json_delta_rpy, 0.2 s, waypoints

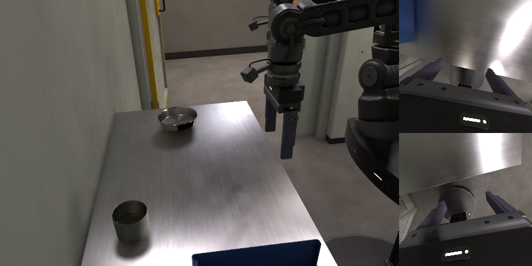R 402 -241 1096, 0 0 -100, -1 -100 0, 102. L 515 138 1098, 0 0 -100, 0 -100 0, 110. Camera 750 789 1514, -7 -86 -50, -99 11 -5

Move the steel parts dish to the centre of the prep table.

{"right": {"position": {"x": 18.8, "y": -12.1, "z": -10.0}, "rotation": {"roll": -0.1, "pitch": 0.1, "yaw": 0.9}, "grip": 0.56}, "left": {"position": {"x": 0.2, "y": -0.5, "z": -0.3}}}
